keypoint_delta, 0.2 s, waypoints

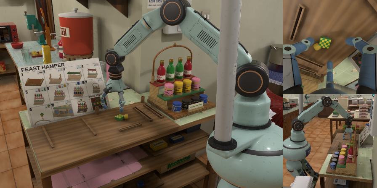R -113 545 1100, 0 100 0, -60 -1 80, 86, tips 0 -51 146, 44 26 146, -44 25 147. Base. Camera 634, 1 40 92, 100 -3 0

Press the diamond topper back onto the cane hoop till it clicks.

R501510500497499504504499497t500499500i500500500m500500500 B500500500
